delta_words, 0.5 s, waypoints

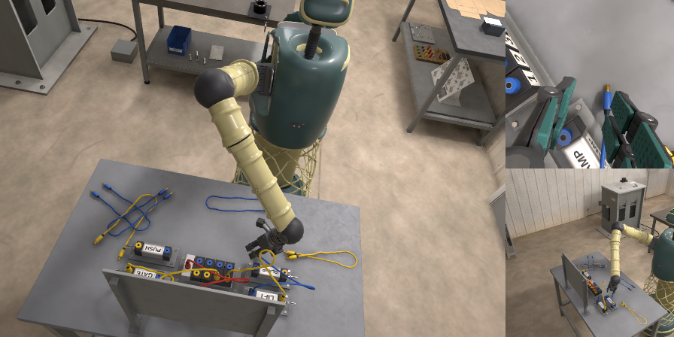R 154 1204 564, -32 93 14, 84 21 50, 42. Base. Camera 1299, 9 79 61, 99 -11 0

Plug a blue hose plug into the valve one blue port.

R right 10 down 15 away 24 tipaway 10 ccw 3 tipleft 11 close 1
